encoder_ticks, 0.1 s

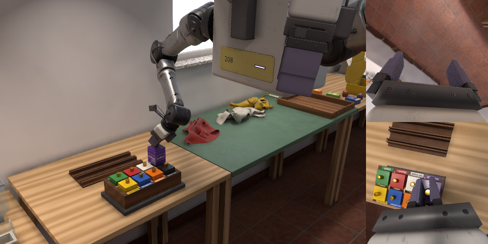R joints -22 68 -53 130 -13 -91 -39, 146 -420 185, 28 -58 -77, -90 -43 0, 14. L joints -9 119 19 113 -65 77 -22, 429 420 670, 19 -2 -98, -77 -62 -13, 94. Torso joints 582. Camera 797 691 785, -54 -76 -37, -81 58 0
1795,2818,1449,3524,1899,1008,1600,14,1947,3398,2267,3331,1312,2923,1800,94,582

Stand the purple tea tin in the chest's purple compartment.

1795,2817,1449,3522,1898,1009,1601,0,1947,3398,2267,3331,1312,2923,1800,94,582
